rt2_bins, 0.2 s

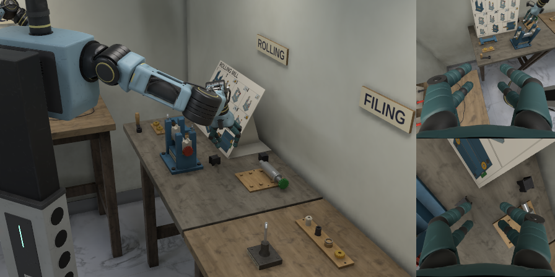R 454 -429 903, 23 -10 -97, 24 -96 15, 47, tips 19 -31 131, 19 32 131, -19 31 131, -19 -31 131. L 461 309 1190, 38 -66 -64, -87 -50 0, 47, tips 19 32 131, 19 -31 131, -19 -31 131, -19 31 131. Base. Camera -1017 -1025 1681, 82 37 -44, 41 -91 0

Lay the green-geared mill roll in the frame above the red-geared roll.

0 128 123 128 127 128 131 149 128 128 128 128 128 128 128 128 128 128 128 128 128 128 128 128 128 128 148 128 128 128 128 128 128 128 128 128 128 128 128 128 128 128
